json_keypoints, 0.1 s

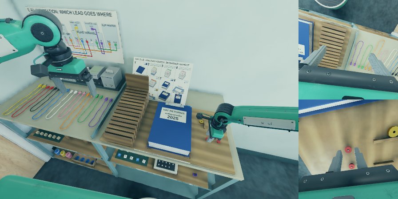R 526 -260 45, 0 0 -100, 100 -9 0, 32. L 435 324 379, 0 0 -100, 0 100 0, 110. Base. Camera 136 13 679, 70 11 -70, 16 -99 0
{"right": {"points": [525.8, -259.9, 165.4, 500.5, -257.7, 45.2, 552.2, -262.4, 45.5]}, "left": {"points": [435.2, 323.6, 499.1, 434.9, 388.5, 379.0, 435.0, 258.5, 379.2]}, "base": [0.0, 0.0, 0.000]}

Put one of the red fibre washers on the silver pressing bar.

{"right": {"points": [525.8, -258.6, 151.5, 500.6, -256.4, 31.3, 552.3, -261.2, 31.6]}, "left": {"points": [435.5, 323.7, 499.0, 435.2, 388.6, 378.9, 435.2, 258.6, 379.0]}, "base": [0.1, -0.1, 0.000]}
